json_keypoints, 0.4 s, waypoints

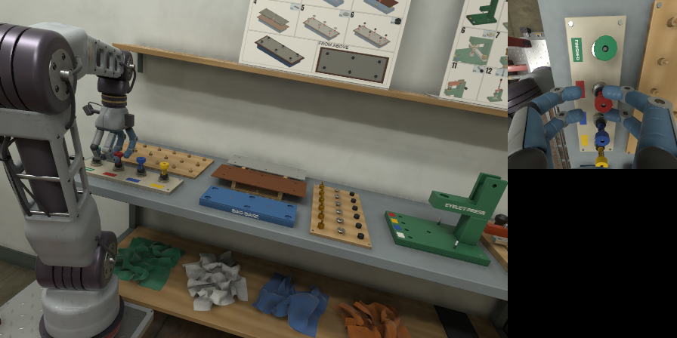R 528 78 41, 0 0 -100, 100 0 0, 26, tips 19 -20 130, 18 21 131, -18 24 132, -18 -21 131. Base. Camera -173 -417 379, 92 14 -36, 21 -97 15
{"arm": {"points": [528.1, 78.0, 161.1, 505.2, 78.5, 41.1, 550.8, 78.3, 41.1], "thumb": [18.5, -20.5, 130.3], "index": [18.4, 21.1, 130.7], "middle": [-18.4, 23.8, 131.9], "ring": [-18.4, -20.7, 130.7]}, "base": [0.0, 0.0, 0.000]}

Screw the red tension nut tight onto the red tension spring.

{"arm": {"points": [542.3, 60.8, 161.1, 519.3, 61.0, 41.2, 564.7, 61.0, 41.1], "thumb": [18.5, -21.5, 130.3], "index": [18.4, 21.4, 130.7], "middle": [-18.4, 19.6, 130.4], "ring": [-18.4, -20.4, 130.6]}, "base": [-0.2, -0.2, 0.000]}
